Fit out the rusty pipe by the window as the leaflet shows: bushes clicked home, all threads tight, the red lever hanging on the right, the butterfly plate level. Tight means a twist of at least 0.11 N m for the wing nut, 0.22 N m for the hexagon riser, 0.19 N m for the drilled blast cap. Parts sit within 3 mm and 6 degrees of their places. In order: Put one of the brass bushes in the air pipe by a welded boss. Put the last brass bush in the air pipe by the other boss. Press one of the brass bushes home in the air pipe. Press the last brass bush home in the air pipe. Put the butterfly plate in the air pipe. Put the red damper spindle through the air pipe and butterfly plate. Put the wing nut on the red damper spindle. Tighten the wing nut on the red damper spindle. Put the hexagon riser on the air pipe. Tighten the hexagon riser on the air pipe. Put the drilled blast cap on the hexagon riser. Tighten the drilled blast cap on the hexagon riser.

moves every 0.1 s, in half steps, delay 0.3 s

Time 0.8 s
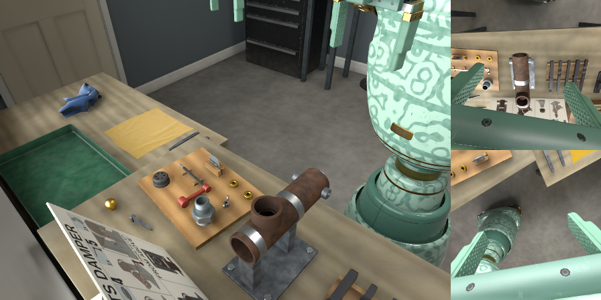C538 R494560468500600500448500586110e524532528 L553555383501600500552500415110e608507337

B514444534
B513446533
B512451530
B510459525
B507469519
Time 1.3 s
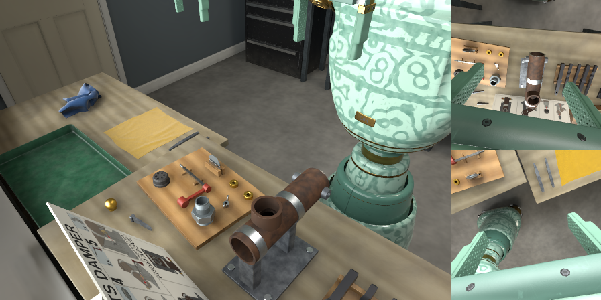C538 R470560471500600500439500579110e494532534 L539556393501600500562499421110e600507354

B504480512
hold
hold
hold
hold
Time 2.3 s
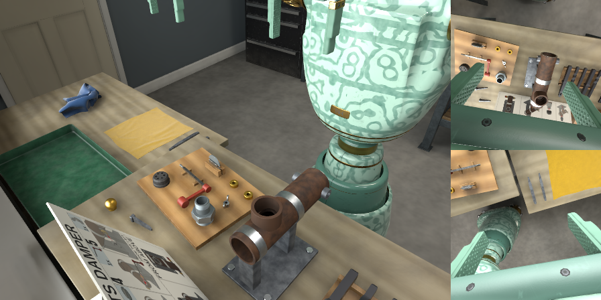C538 R459561471500600500434500575105e479532535 L531556398501600500566499425109e595507363

R550600434 L460626492494500506500
R558598432497498501500 L459624494
R562598430504500486500 L458624493497500501500
R565596429509504477500 L454624495498502499500e448588508
R558584437509504477500 L454626498499502497500e453596511
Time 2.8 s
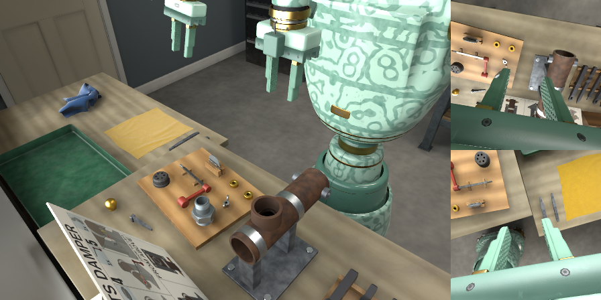C538 R468583457481598492434493574044e476541534 L524583396496600496566499425044e588520358

R547570447507504481500 L457626497502502497500
R536552461504504486500 L460626496504502498500
R524536472501502491500 L463624496506502499500
R511518486500502496500 L470610496504502500500
R505506496 L479592496
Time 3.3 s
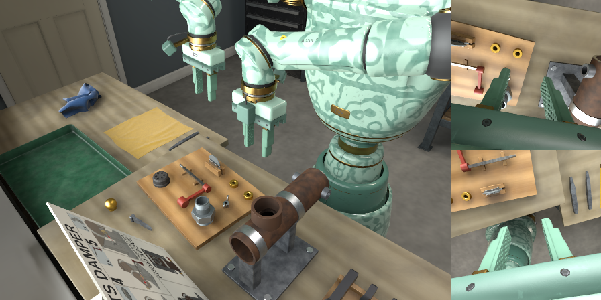C538 R482604441497600500435498576044e471547514 L512616395500600497565498424044e575543361

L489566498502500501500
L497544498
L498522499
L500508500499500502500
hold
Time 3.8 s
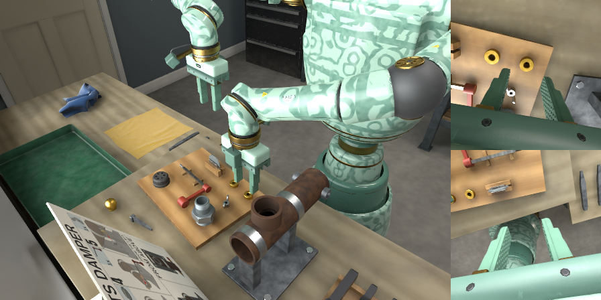C538 R484608438500600500436500577044e471550509 L506640395501600500564499423044e570562367

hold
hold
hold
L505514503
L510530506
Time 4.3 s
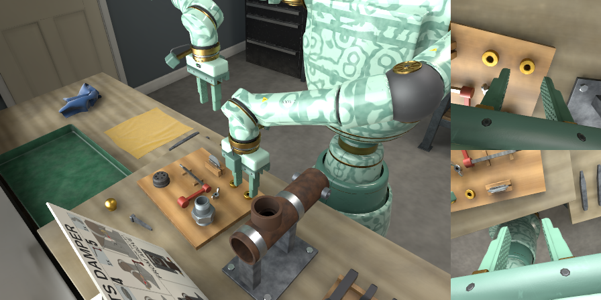C538 R484608438500600500436500577044e471550509 L506642394500600500564500423044e570564367

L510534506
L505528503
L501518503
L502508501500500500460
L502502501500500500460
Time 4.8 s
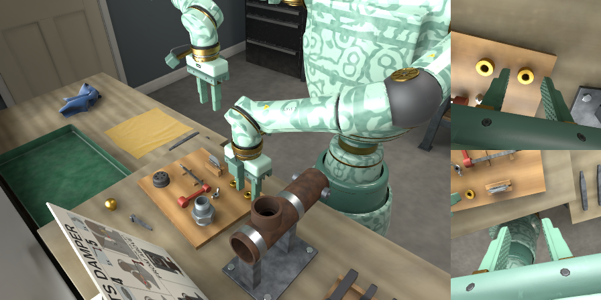C538 R484608438500600500436500577044e471550509 L508647395500600500564500423044e570567367

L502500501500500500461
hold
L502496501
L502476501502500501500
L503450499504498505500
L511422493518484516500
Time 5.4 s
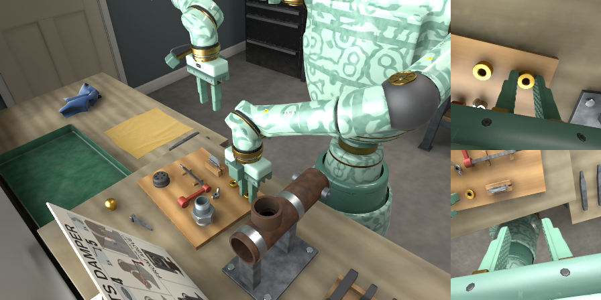C538 R484608438500600500436500577044e471550509 L508649396500600500564500423022e570569368

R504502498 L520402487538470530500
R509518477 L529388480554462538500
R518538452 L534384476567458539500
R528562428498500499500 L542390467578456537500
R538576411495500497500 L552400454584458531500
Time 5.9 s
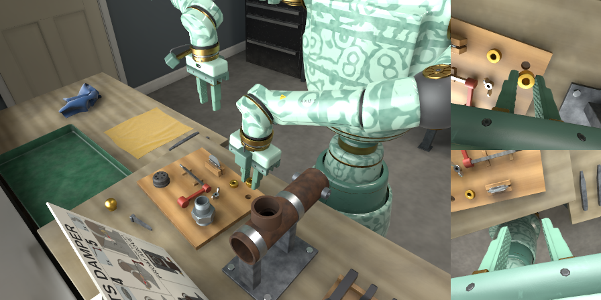C538 R484608438500600500436500577044e471550509 L510635394488599512571517432022e580562356

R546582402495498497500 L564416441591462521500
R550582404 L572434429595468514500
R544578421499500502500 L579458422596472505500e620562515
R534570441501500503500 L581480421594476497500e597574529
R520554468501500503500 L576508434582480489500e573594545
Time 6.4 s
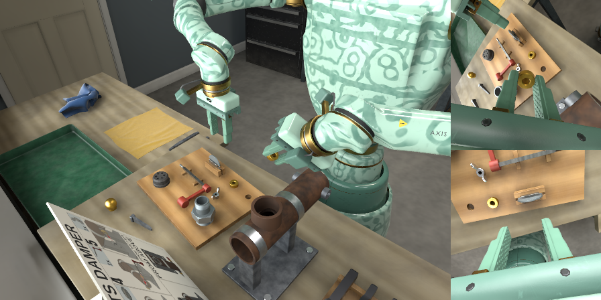C538 R492624419502600499436502576044e473560489 L522608384450564558575565493022e621568340

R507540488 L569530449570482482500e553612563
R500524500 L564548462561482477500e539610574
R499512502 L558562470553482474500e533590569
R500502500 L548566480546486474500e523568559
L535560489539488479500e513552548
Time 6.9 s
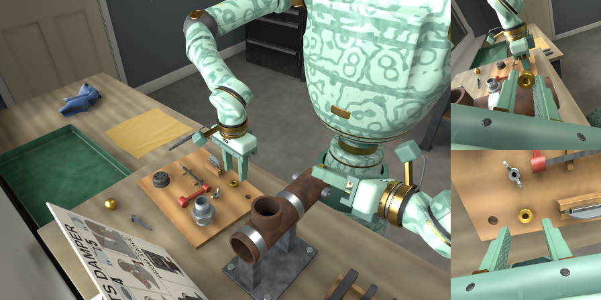C538 R499642406500600501435500576044e480571474 L543606365435513575573538557022e647595353

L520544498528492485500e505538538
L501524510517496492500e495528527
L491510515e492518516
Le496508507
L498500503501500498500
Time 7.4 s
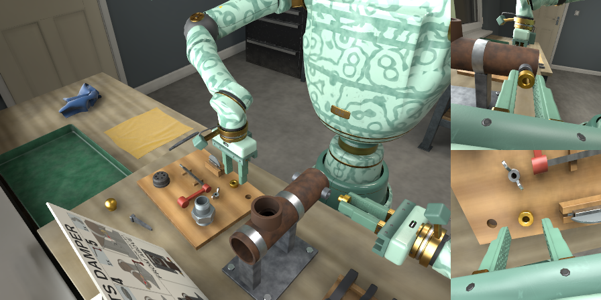C538 R499643406500600500435500576044e480571474 L552619361428501570570504572022e650606363

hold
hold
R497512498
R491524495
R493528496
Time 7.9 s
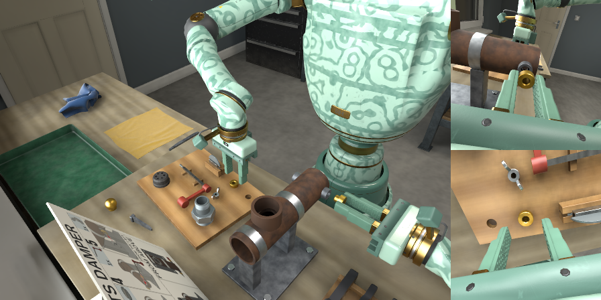C538 R499643406500600500435500576044e480571474 L551620363428500569569500572022e649608365

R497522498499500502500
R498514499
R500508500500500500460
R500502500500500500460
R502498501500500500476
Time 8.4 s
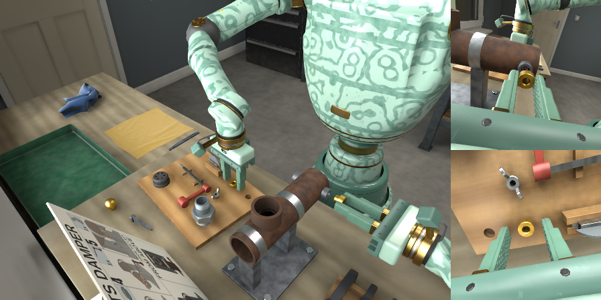C538 R498648405500600500435500576044e482574473 L551620363428500569569500572022e649608365

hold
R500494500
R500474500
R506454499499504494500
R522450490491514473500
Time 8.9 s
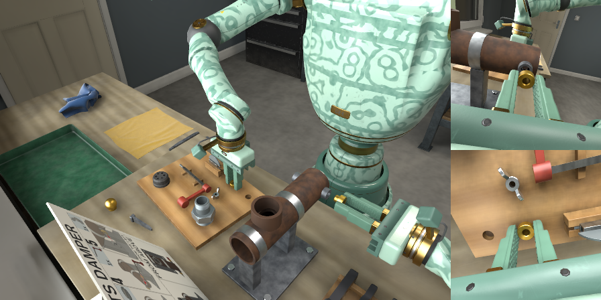C538 R498649405500600500435500576022e482575473 L551620363428500569569500572022e649608365

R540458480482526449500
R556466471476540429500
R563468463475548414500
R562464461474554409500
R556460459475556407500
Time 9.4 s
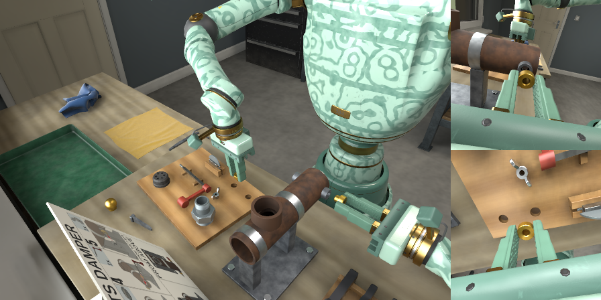C538 R502639403517598493445516582022e479573477 L551620363428500569569500572022e649608365

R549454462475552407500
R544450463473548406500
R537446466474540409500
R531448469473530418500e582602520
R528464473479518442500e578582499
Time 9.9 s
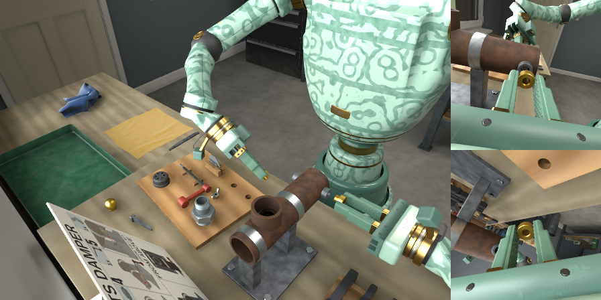C538 R517630393569555453515553584022e483590490 L551620363428500569569500572022e649608365

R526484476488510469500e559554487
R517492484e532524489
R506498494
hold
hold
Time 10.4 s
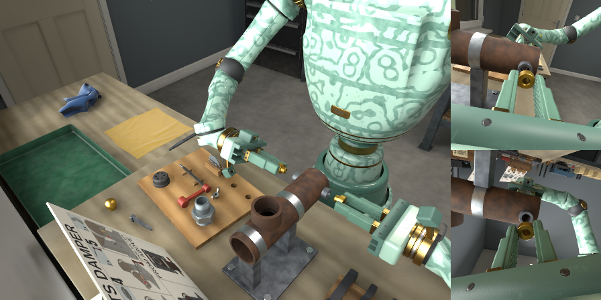C538 R526620385573501431562543566022e499611493 L551620363428500569569500572022e649608365

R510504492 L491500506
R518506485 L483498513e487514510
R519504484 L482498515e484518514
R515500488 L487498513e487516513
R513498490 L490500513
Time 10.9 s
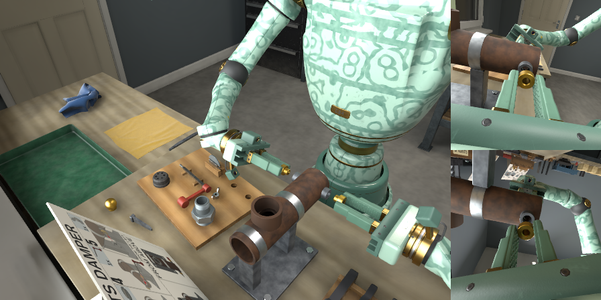C538 R527620384572500431563543565022e501612492 L550620363428500569569500572022e649608365

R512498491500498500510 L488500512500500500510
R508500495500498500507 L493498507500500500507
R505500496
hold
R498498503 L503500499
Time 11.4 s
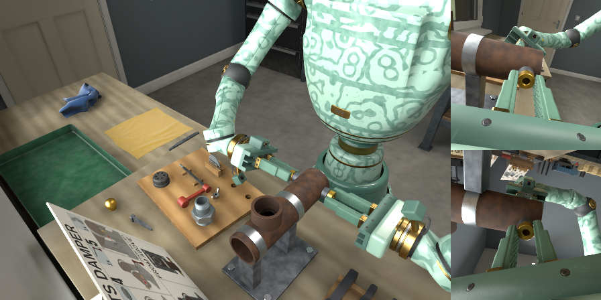C538 R531621380572500431562543566027e502612489 L547620366428500569569500572023e646611368

R490498513 L512500488
R480498521 L521498480e507498500
R483498516 L517496484e505502503
L508498495
hold
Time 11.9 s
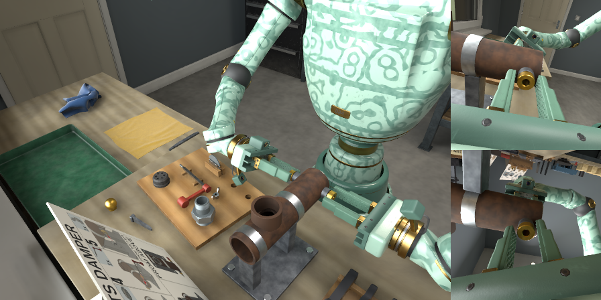C538 R530621381573500431562543566029e502612490 L547620365428500569569500572029e646611368

R502500501500500500481 L500498500500500500481
hold
hold
R500498500
R501498498 L499500502
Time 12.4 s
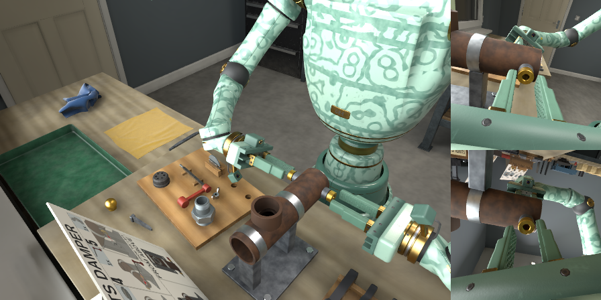C538 R528620383573500431562543566010e501612491 L549620364428500569569500572010e646611368

R509498494 L493500507
R515500488 L487500513
R517500484 L484498518
R521500480 L479498522
R524500480 L479500522
R520500482 L483500520
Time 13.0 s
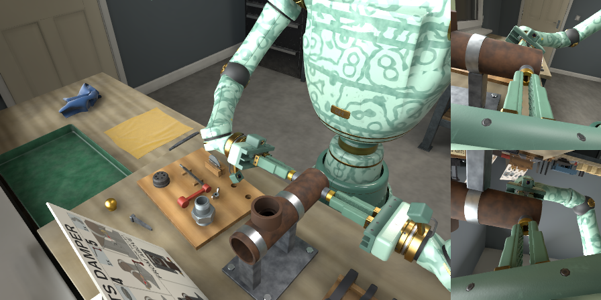C538 R529620382573500431562543566010e502612490 L548620365428500569569500572010e646612368

R508500495 L496500507
R498500499 L498500499500500500500
hold
hold
hold
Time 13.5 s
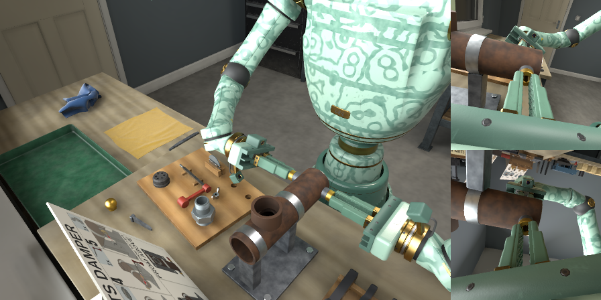C538 R529620382573500431562543566010e502612490 L548620365428500569569500572010e646612368

hold
R481500516499502506500 L512498491498500499500
R457502532498502518516 L522492483493500500500
R426504548494500548500 L519472493470502503500
R402504552489498575500 L507450511446504507516
R385504556488496591500 L492434528423510514500
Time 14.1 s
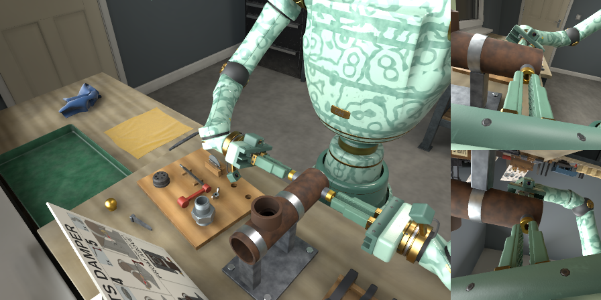C538 R526621384572502431561545565012e501612491 L549620363428501569569500572010e646611368

R380508558494492597500 L479432541410518520500e490474470
R375510554502492600500 L460448550408528528500e455490474
R370512554509492600500 L441468558412536533500e424504482
R368514555518496596500 L427484565416544537500e402512491
R367514556524498595500 L418494569421548541500e389516505
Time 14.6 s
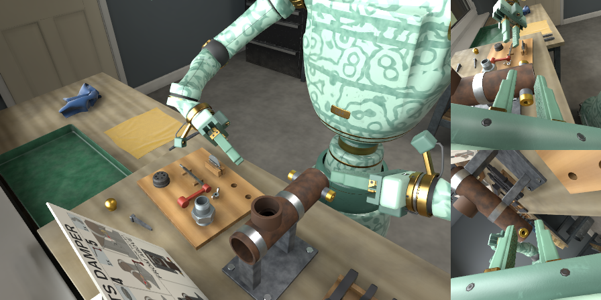C538 R495623399553552433504578563026e484596506 L546605370433538564572554544026e647604361

R367512559529498593500 L411504572424552543500e382518516
R371510561533496591500 L408512573427556542500e380514527
R385506556533496577500 L408518573428560540500e381508533
R407502548532494562500 L411524572429564539500e386500540
R433502536527496545500 L415532570431568535500e393494544
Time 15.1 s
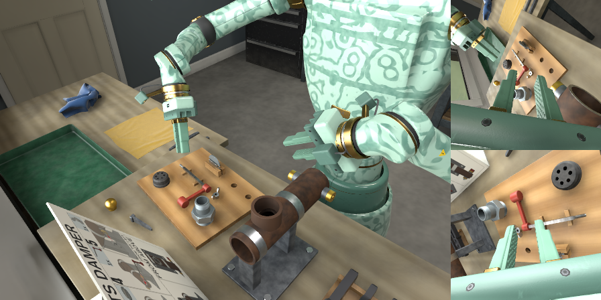C538 R464625413500585448450545574026e478584512 L527604386441557557550581471026e625607361

R454500526521498531500 L420540566432570531500e401486547
R477502514511500516500 L426550563434572527500e409482549
L433560560437576522500e416478552
R502502501 L439570557438578516500e420474557
L444576553443578512500
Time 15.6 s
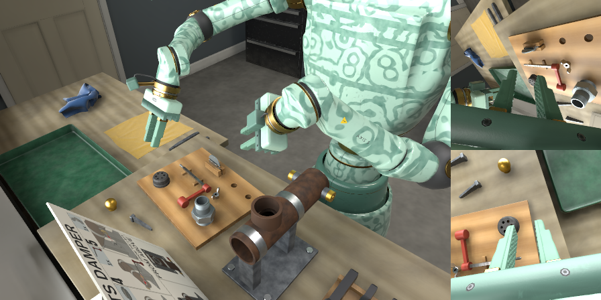C538 R444626423462587467436501577026e476580512 L504612404453573549489550414026e596606371

L453574546455568508500
L464566536467552503500
L478552524482528503500
L488538516493510500500
L498524508
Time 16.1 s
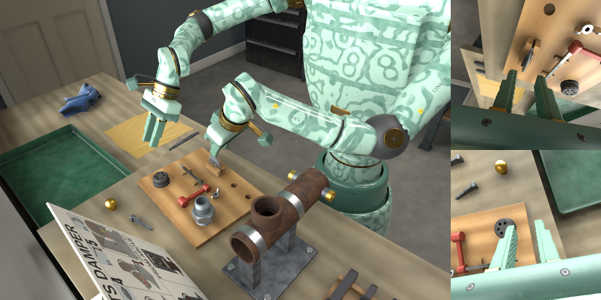C538 R443626423462587468436500577026e476579512 L489630418471589535429504430026e575599386

L501510503
hold
hold
hold
hold
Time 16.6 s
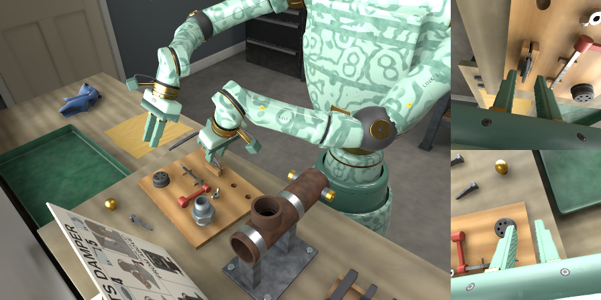C538 R443626423462587468436500577026e476579512 L486636421473591532423500436026e571598391

hold
hold
hold
L499508506
L495518511502500501500
L496516510
L500508504500500500474
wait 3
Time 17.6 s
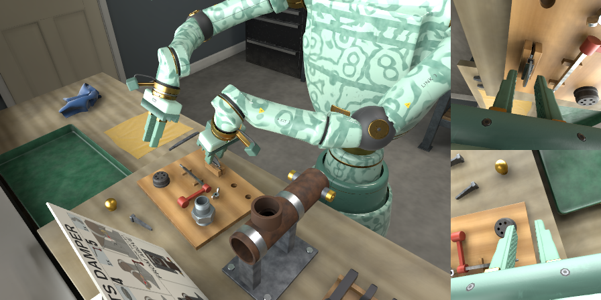C538 R443626423462587468436500577026e476579512 L486639422473591533423501436026e571598392

L500494500
L502472501
L503448499499500502500
L511442493496498510500
R504500498 L525452487491496523500
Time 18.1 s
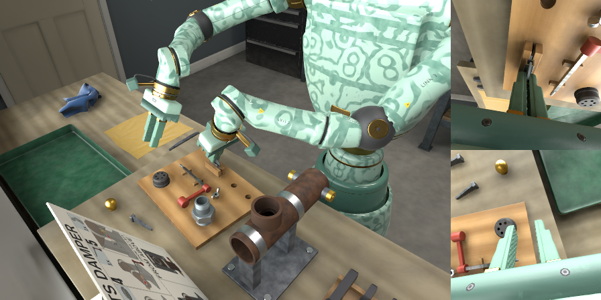C538 R443626423462587468436500577026e476579512 L486639422473591532423501436001e571598392

R521504485502500501500 L549484474480494540500
R541510471 L569508465472490553500
R568516455 L590516457464492562500
R592522442498498496500 L604510454452496567500
R610528432496496495500 L614502453444498564500
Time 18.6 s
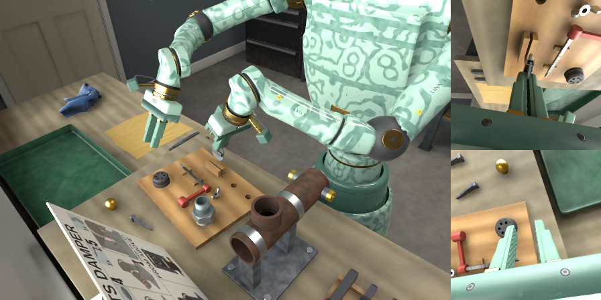C538 R446627421462587468436500577026e476581509 L492629418453586522428478434001e587608383

R613532431 L620492454440498559500
R599534439499500502500 L623484453439494554500
R576536448502502504500 L624476452439492549500
R544538463 L619470451445490544500
R510538476502502501500 L611468453454490537500
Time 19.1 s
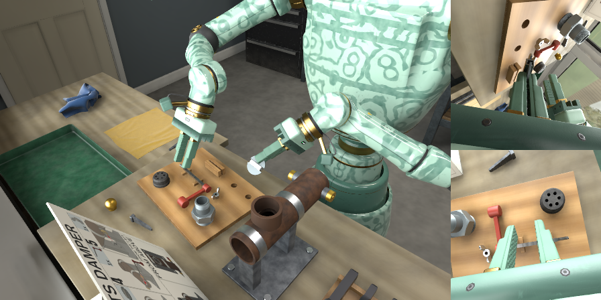C538 R468633407464587466435502576026e480588497 L517630407416554490456424452001e624619376

R493526489 L594470457462490531500e598452490
L572472462470492526500
R499502502 L542480467480494518500
L512490470489496510500
R500500500 L496496479495498504500
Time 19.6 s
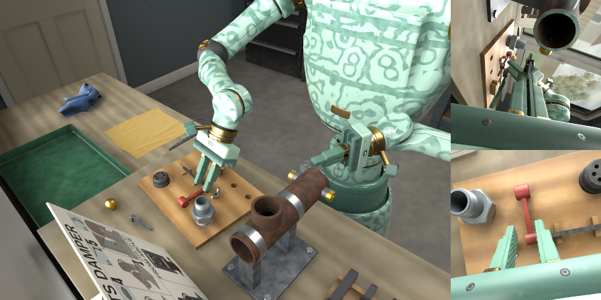C538 R478642398461587469436499577026e486593486 L547622394406511467491401490001e660611374

L496498491
hold
hold
R499500502
R492508498
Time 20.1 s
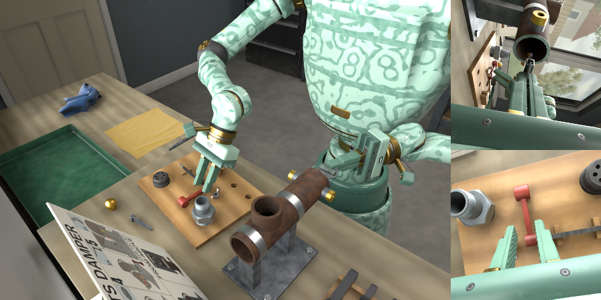C538 R477643398461587468436500577026e486594486 L551620387407500464500400500001e665606372

R486518496
R485522493
R489518495499502502500
R493510496
R497504498500500500474
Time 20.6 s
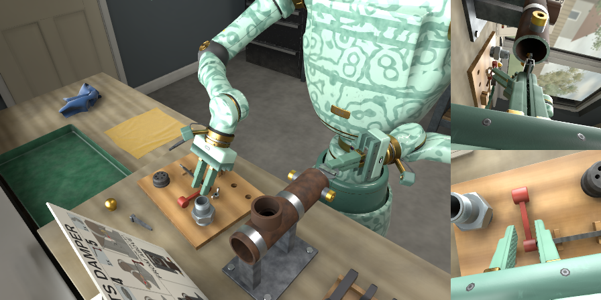C538 R476645397462587468436500577026e486594486 L551620387407500464500400500001e665606372

hold
hold
hold
R502496501 L498498499
R502476501e491486499 L491498492
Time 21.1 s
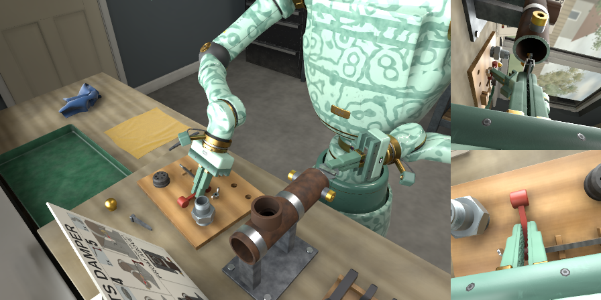C538 R474648396461587469436499577007e487595485 L551620387407500464500400500001e665606372

R502454501501496503500 L483496482
R507448507512476512500 L480494479
R517454515521454523500 L480496479
R523464519532434532500 L482498480
R528472524539422536500 L482500480500498500500
R530478523541416540500 L480498479
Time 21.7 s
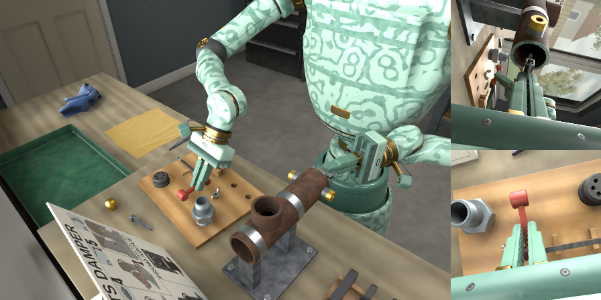C538 R475641397461586468431495572007e485591485 L548619384407500464500400500001e663606371

R530482523540414541500 L480498479
R530486521539414543500e484470507 L482498480
R530486516537414544500e485470505 L484498483
R529490513534416547500e488476504 L492498490
R529492513531418549500e490480505
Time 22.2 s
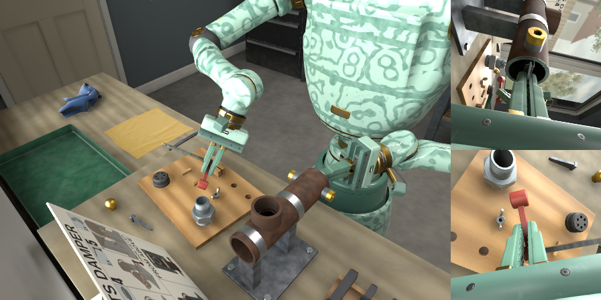C538 R482633403455583466413451497007e479583488 L542619378407500463500400500001e658607369

R530494512529420556500e493482503 L500498500
R530496509528422557500e494482499
R531494507531426561500e496480491
R531494507533428565500e498478480
R529490506535434569500e502476471
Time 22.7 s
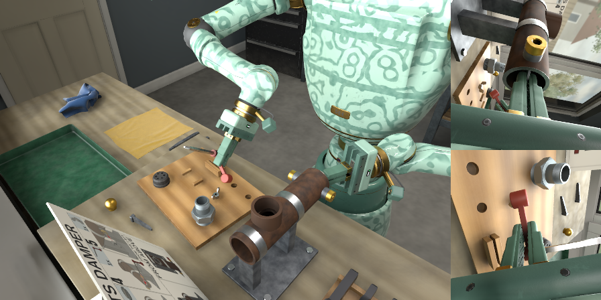C538 R490631406449573454470435430007e477577488 L541619376407500463500400500001e657607368

R529490506537438570500e504478463 L502500501
R530488504538444568500e508478456
R529490502535452561500e512482453
R525492497526468546500e513490459
R521494492514482527500
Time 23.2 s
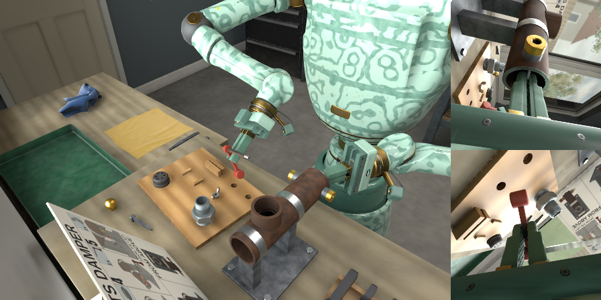C538 R497629407443558442545463419007e477572483 L541619376407500463500400500001e657607368

R513496494507492511500
hold
hold
hold
R505498491497502501500
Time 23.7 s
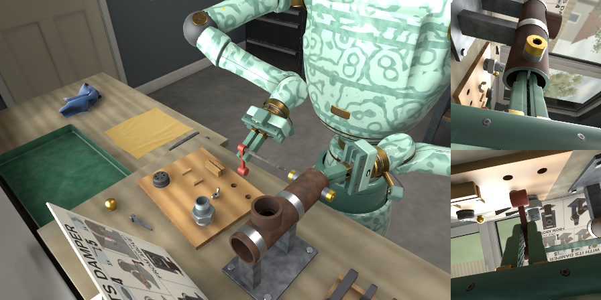C538 R503628406440550438572501431007e480570474 L541619376407500463500400500001e658607368

R512498481497504501500 L501500503
R516498477
R521498478
R523498479497500501500
R524498480
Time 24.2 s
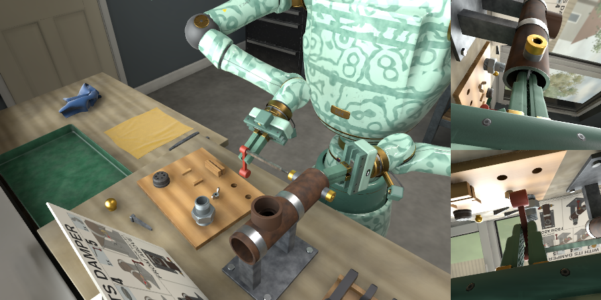C538 R505628403439549438571500430007e481571472 L541619377407500463500400500001e657607368

R520498482
R518498485
R516498486
R516498486
R516500486
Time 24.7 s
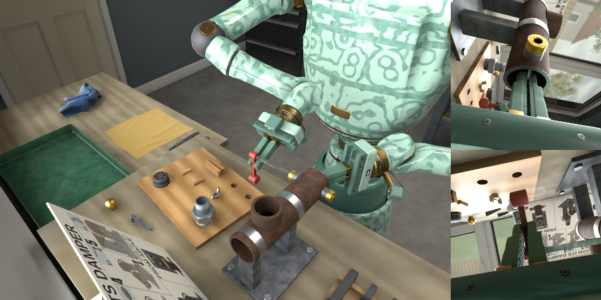C538 R510628398439549438571500430007e485574466 L541619377407500463500400500001e657607368

R516500486e513498482
R515498488e513498482
R516498486502500501500 L500500500
R517498484
R518498483
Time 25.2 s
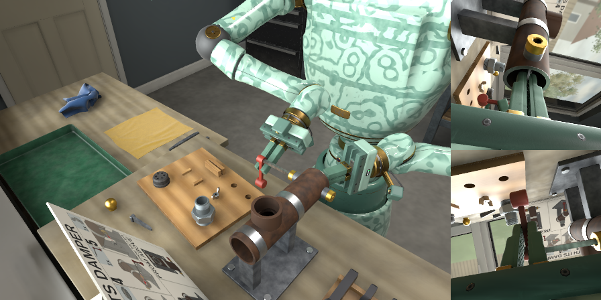C538 R514628394439548438571500430007e489575462 L541619377407500463500400500001e657607368

R519500481
R523500479 L500498500498500499513
R523500479
R523500479
R521500478 L502500501
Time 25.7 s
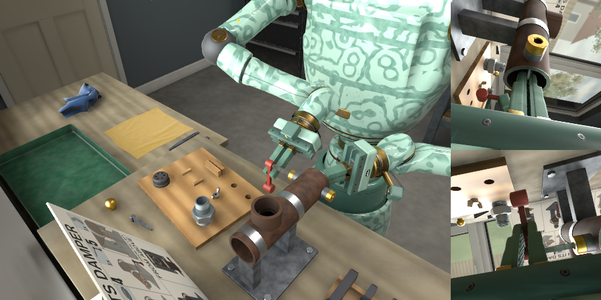C538 R519627389438549438571500430007e494577457 L540619377407500463500400500009e657607368

R521500478
R521500478
R519500481 L502500501
R513500487 L510500506
L518500516
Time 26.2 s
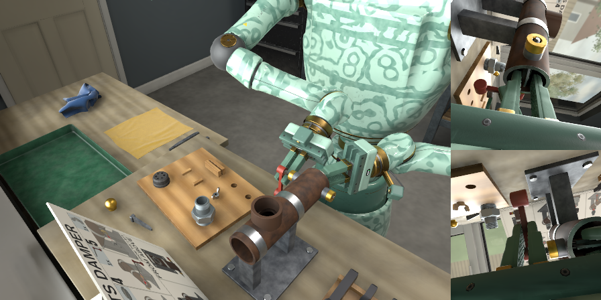C538 R525627384438548438571500429007e499579452 L541619377407500463500400500014e657607368

L524500522
L525500520
L517500510
hold
hold
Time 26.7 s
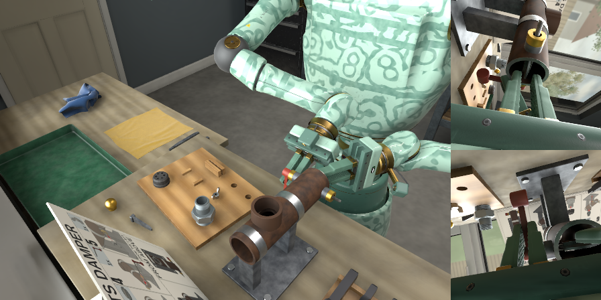C538 R526627382439549438571500430007e501579451 L545619380407500464500400500014e660606369

hold
R498500499500500500517
hold
hold
R502500501 L499498502
R508494510 L511490497499500502508e506488490
